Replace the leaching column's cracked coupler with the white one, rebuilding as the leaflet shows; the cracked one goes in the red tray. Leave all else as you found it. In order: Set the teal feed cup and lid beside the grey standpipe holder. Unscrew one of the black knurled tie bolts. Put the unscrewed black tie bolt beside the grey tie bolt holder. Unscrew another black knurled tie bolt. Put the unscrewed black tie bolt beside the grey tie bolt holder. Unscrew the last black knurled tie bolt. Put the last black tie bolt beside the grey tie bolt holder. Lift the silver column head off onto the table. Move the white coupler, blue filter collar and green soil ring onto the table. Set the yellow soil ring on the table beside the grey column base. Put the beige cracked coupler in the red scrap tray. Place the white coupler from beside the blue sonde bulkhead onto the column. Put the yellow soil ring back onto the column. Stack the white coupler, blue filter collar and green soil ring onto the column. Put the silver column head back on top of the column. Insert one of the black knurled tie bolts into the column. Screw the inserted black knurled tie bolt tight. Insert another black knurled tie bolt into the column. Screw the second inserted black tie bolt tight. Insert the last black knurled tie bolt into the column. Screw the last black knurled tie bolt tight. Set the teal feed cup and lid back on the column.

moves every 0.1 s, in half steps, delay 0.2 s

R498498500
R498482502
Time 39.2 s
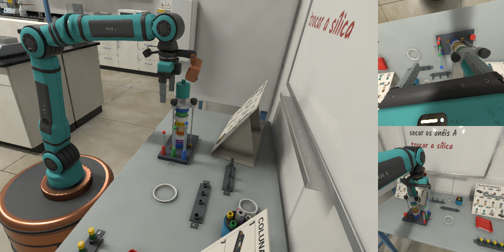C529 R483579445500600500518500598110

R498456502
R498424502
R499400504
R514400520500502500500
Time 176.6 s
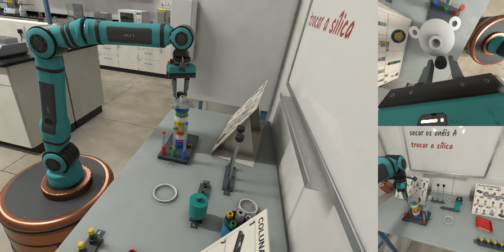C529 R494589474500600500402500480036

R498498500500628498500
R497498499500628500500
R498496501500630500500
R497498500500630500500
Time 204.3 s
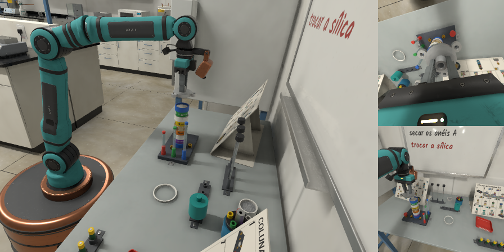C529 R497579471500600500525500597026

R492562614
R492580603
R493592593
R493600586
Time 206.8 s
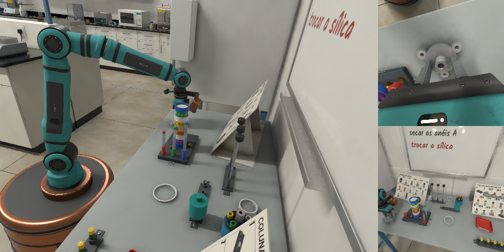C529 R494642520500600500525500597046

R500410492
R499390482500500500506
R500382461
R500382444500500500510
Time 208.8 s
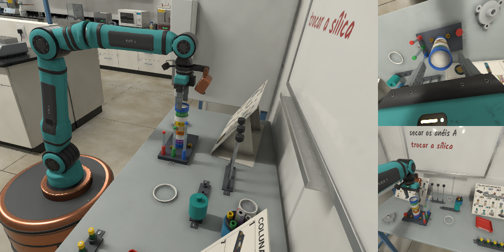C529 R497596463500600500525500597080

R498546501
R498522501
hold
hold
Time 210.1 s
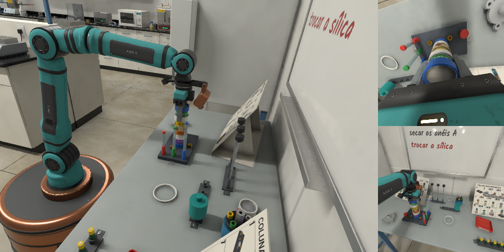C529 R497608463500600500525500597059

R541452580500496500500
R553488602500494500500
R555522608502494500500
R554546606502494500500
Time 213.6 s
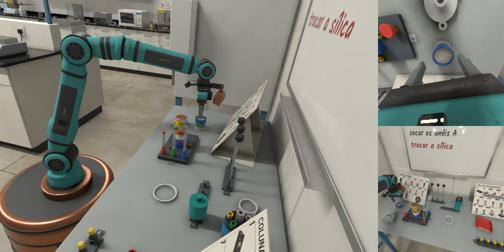C529 R522624508500600500516500599080

R450426409500506502500
R448434406500506500500
R447442402500506500497
R443452399500506500500
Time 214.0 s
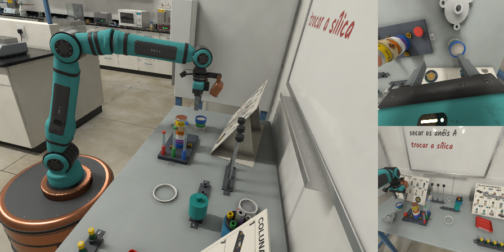C529 R515608495501600500519500598077

R442462396498506500500
R443482398498506500500
R447506403498506500500
R460540427
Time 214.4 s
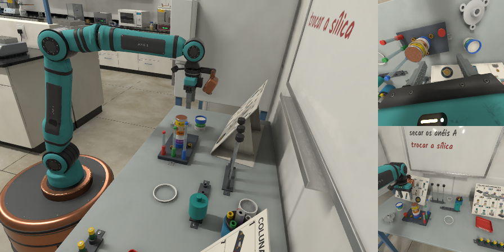C529 R505600477501600501522499597074

R477570456
R490580484
R495572497
R496544501
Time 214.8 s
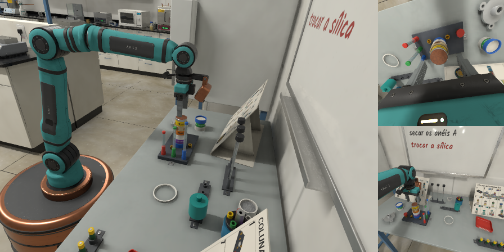C529 R498605463500600500525500597074

hold
hold
hold
R500498500500500500471
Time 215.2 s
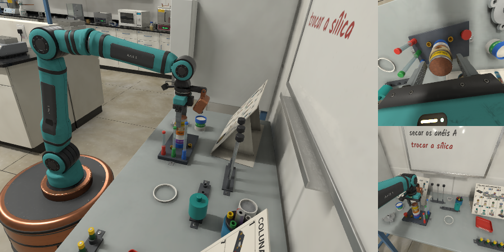C529 R497615463500600500525500597074

hold
hold
hold
R498496500
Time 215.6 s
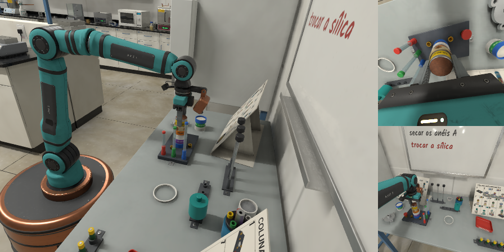C529 R497615462500600500525500597049

R498474500500500500495
R498444500
R495410495
R489390488
R472400464
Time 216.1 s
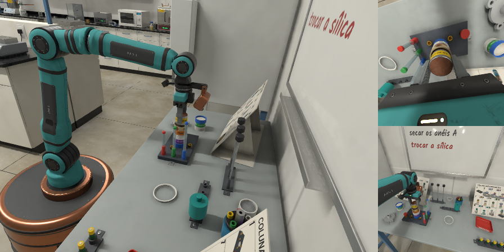C529 R497610462500600500525500597050

R455424437
R438458413
R431480400
R428496397
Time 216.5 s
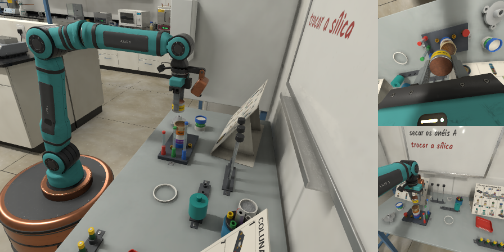C529 R492594455500600500525500597050

R426500395
R426502395
R428506397
R435528407
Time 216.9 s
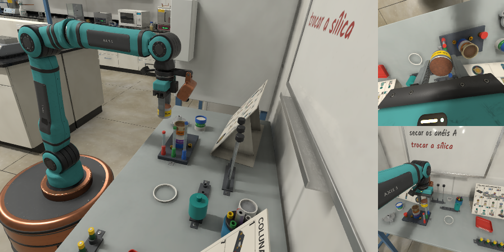C529 R480593437500600501525499597050

R445558423
R464590449
R481610474
R494620493
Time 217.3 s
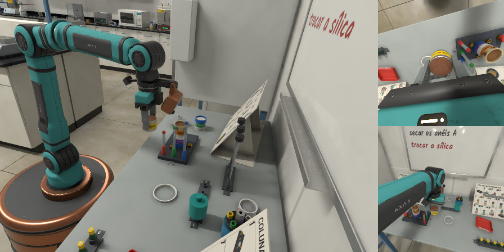C529 R469599420500600500525499597050

R498624500
R499622502
R499618502
R497598503
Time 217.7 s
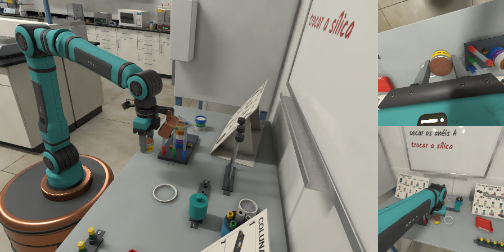C529 R468621418500600500525500597050

R497576503
R498550500
R498534500
R498524500
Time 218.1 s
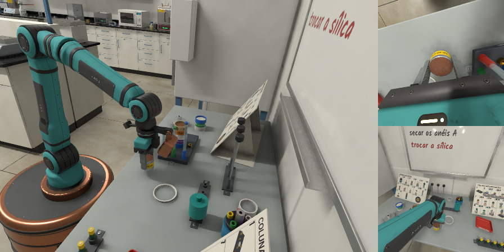C529 R467639418500600500525500597050

R499520502
R499514502
hold
hold
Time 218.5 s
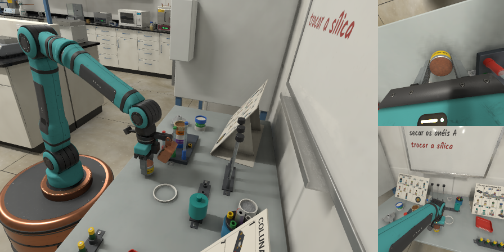C529 R468644418500600500525500597050

R499500502500500500523
hold
hold
hold
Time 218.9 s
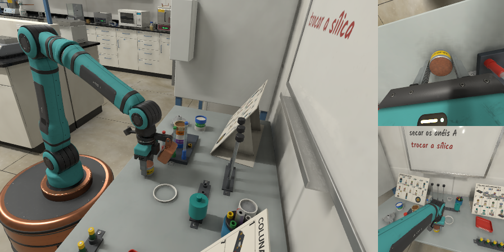C529 R468645418500600500525500597062

R498494500
R498472500
R498442500
R499406502
R499382502
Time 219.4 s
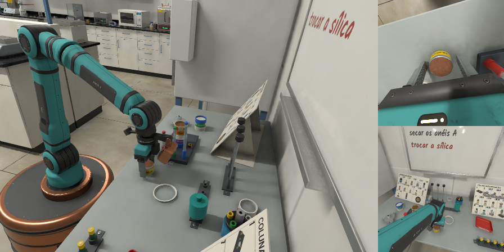C529 R468644418500600500525500597073

R500370502
R501368504
R512376522
R528388544
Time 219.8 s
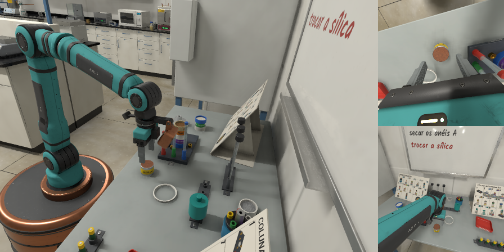C529 R468625418500600500525500597073

R545412571
R559436592500500500503
R568452602
R571460608
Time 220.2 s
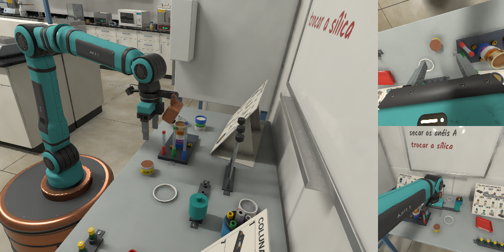C529 R472605425500600500525500597073

R569462608
R569462608
R568478604
R564498597502500500503
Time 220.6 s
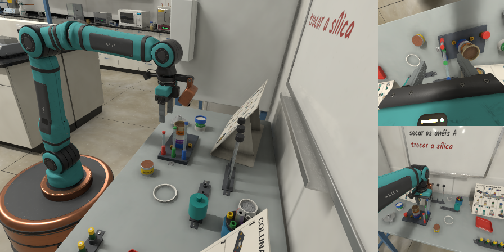C529 R484597443500600499525501597076

R548538574
R528572544
R509596518
R501604506
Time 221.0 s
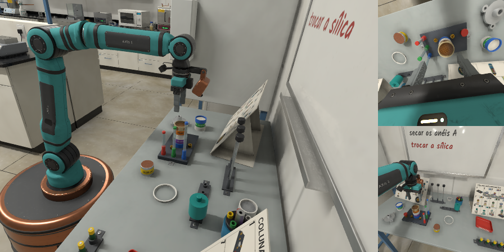C529 R496596460500600499525501597076

R499594502
R498578500
R498548500
R498522500
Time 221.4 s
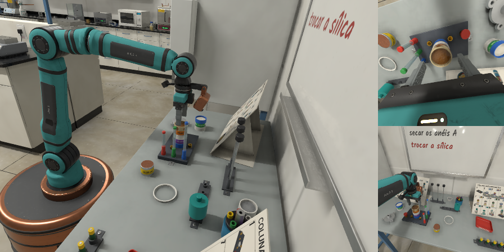C529 R497614462500600500525500597079

hold
hold
hold
hold
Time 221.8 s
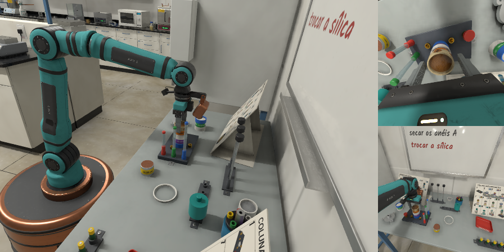C529 R497621463500600500525500597079

hold
R498498500500500500477
hold
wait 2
R498486500
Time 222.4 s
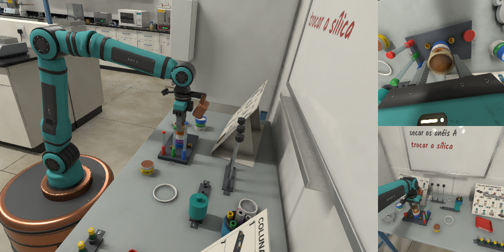C529 R497621463500600500525500597059

R498458500500500500496
R498424499
R497394497
R497382486500502500500
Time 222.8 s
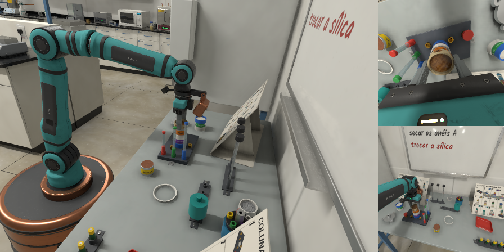C529 R497617463500600500525500597059

R492386461500506500500
R488404431500512500500
R482432401500516500500
R481460385500518500500
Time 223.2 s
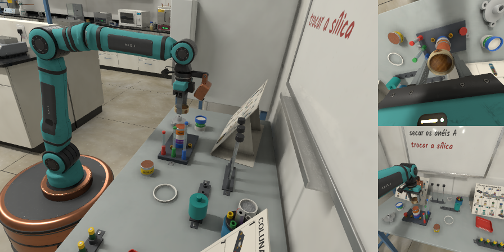C529 R497597459500600500527500596059

R478482375498520501500
R478498372498520501500
R478512373498520501500
R477524375498520501500
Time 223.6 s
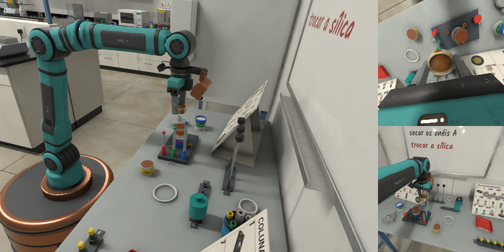C529 R494590438501600501538499593059

R479534378498520501500
R479538378498520501500
R480540379498520501500
R479542378498520501500
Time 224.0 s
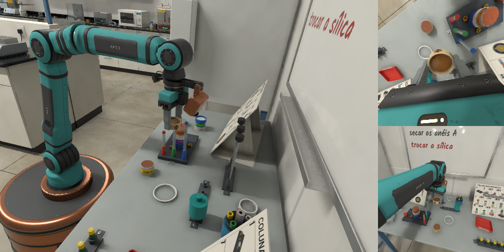C529 R490595416500600501549499587059

R480542378499520498500
R479542379499520498500
R478540380497520500500
R480542382498520501500
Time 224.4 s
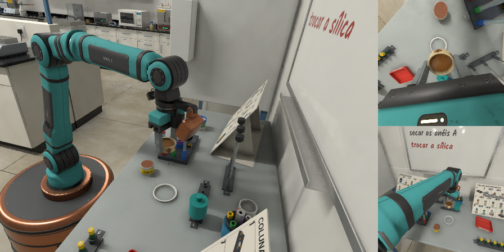C529 R487602393500600501560499580059

R481542382498520501500
R481542381498518501500
R479540380497518500500
R480540380499518499500
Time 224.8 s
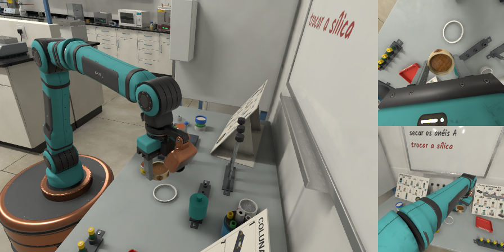C529 R483610372500600501569499572059

R479540380499520499500
R480542382500520500500
R481540381499520502500
R479540381499520502500
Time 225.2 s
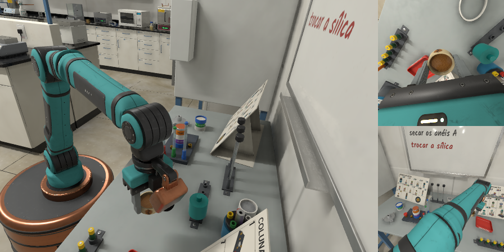C529 R480618350501600501577499564059

R480540383497518500500
R482536397498516499500
R486526419498514499500
R491514447
